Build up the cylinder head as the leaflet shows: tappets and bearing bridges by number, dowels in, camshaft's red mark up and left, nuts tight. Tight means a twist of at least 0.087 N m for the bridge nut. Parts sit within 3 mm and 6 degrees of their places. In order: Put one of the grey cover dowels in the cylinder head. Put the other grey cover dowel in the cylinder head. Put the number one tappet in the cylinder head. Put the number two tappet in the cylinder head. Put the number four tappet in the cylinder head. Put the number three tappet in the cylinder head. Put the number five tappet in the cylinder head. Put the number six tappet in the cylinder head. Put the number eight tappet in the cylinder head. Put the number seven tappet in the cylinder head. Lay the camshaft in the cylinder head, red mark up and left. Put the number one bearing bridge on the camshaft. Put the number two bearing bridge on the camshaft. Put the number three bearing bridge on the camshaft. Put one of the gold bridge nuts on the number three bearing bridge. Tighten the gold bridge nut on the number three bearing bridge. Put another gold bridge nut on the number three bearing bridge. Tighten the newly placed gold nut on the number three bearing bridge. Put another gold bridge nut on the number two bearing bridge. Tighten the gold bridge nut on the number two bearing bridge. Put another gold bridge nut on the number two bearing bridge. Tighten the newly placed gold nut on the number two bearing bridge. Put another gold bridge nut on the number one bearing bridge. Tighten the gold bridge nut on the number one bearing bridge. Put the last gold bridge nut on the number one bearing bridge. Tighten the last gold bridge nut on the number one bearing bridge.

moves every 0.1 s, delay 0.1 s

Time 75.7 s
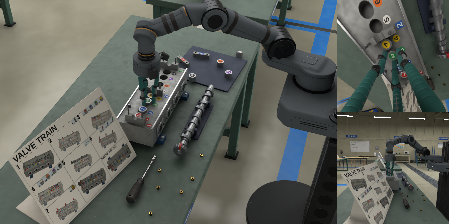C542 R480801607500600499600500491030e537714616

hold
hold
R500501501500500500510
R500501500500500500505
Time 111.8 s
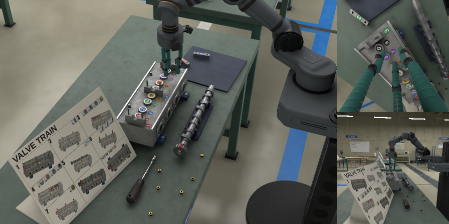C542 R505792644504600508596498474051e557698638

R531495488508515496500
R531500488508514496500
R531505487508514497500
R531510488508514498500
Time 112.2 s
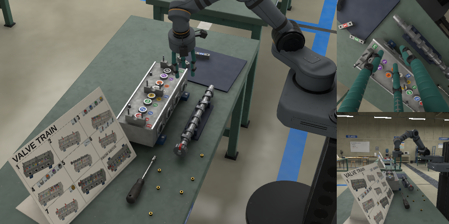C542 R519792639511598518588499453055e563693632

R529513489508514498500
R527515489508513498500
R519513492506508498500
R508506497502504499500
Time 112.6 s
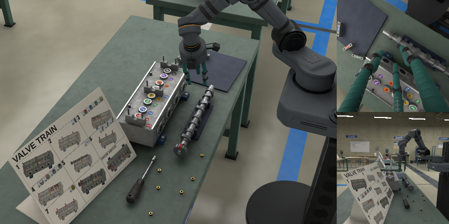C542 R530798635516595527579505438055e565694627

R502501500
hold
hold
B500504500
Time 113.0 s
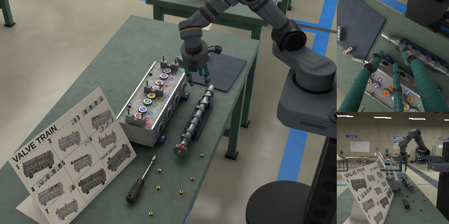C542 R530798635517595527578504437055e565694627

B500516500
B500532499
B500545499
B500550499
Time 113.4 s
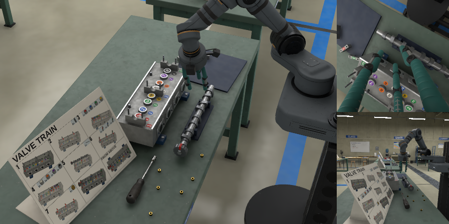C542 R526798624517595526578504437055e561694616

B499547499
B499539499
B500524500
hold
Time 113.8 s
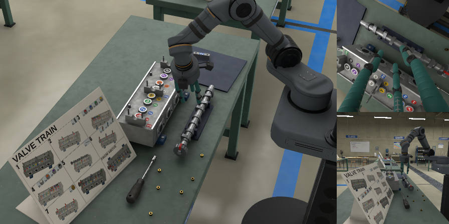C542 R521798608517595527577504437055e556694601

hold
R501500503
hold
hold
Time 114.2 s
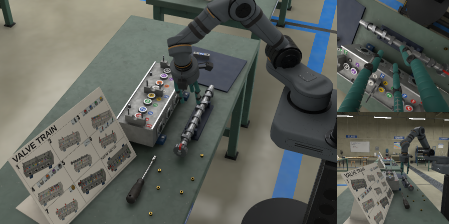C542 R521798608517595527577504437055e555694600

hold
hold
hold
hold
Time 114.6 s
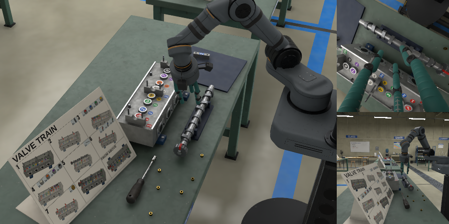C542 R521798608517595527578504437055e555694600

R503504499506501497500
R507508499511503494500
R507510497514503493500
R508509497514503493500
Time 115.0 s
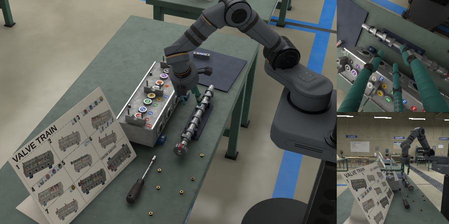C542 R523801607524589539576508435055e549698593

R508509498514503494500
R508510499514503494500
R507513498513502494500
R506514498510501495500
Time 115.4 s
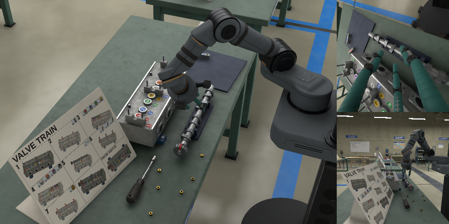C542 R526805607534577555574514434055e540707582

R504509499506501498500
hold
hold
hold
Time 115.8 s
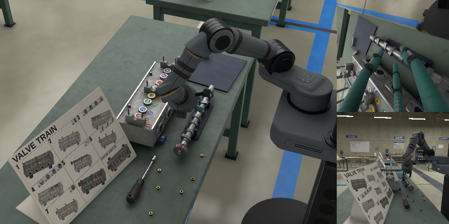C542 R527808606536573559573517434055e537710579

R499511500
R499521500499500500500
R500523499
R500520499
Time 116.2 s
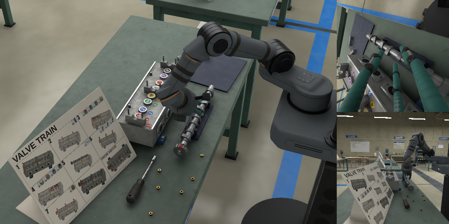C542 R527815606536573558573516434055e535715579

R500516499499499501500
R500512500
R500506500
hold
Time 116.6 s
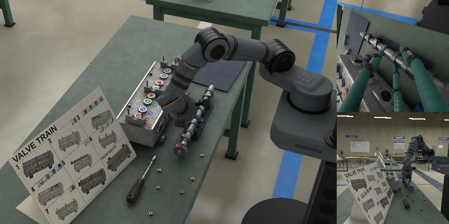C542 R527820606535573558574516435055e534718578

hold
R500500500500500500473
hold
hold
hold
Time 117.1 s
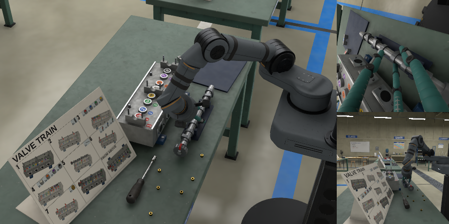C542 R527820606535574558574516435045e534719578

hold
hold
hold
hold
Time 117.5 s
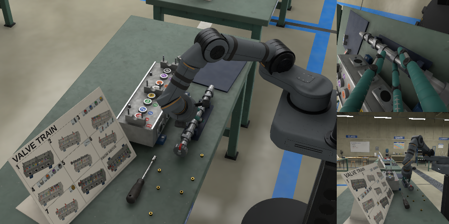C542 R527820606535574558574516435040e534719578

hold
hold
hold
hold
R500485501
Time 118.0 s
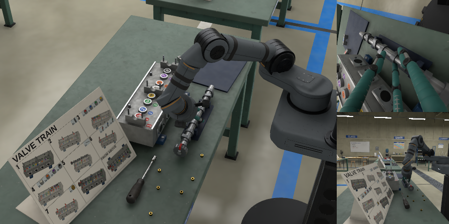C542 R527820606535574558574516435040e534719578

R498469501
R495457501
R490451500
R482455502
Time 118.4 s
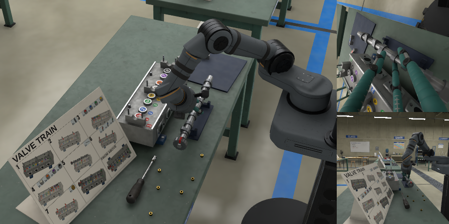C542 R525808607535574558574516435040e536711580

R476462505499501500500
R472467507
R470469507500500500500
R470470507
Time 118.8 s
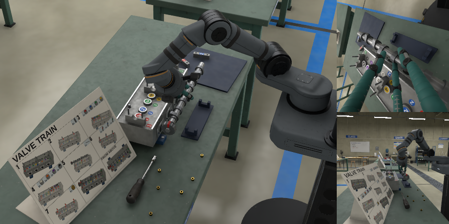C542 R512791610536575556574514434040e534705583

R470470507500499500500
R468470508
R467472509500500501500
R466478509500500501500
